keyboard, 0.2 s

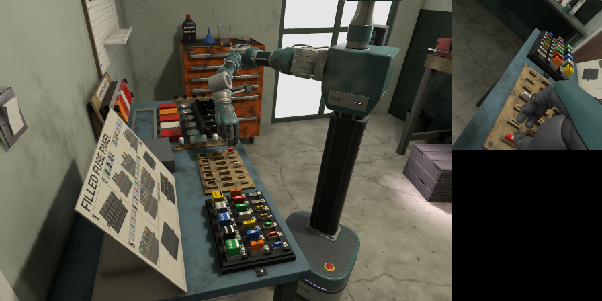R 19 495 906, 1 100 -9, 23 -9 -97, 14, tips 15 32 125, 24 61 126, 6 62 126, -10 41 66, -21 39 60. Camera 556, 0 51 86, 100 0 0

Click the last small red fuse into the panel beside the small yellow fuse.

> a1 f7 w4
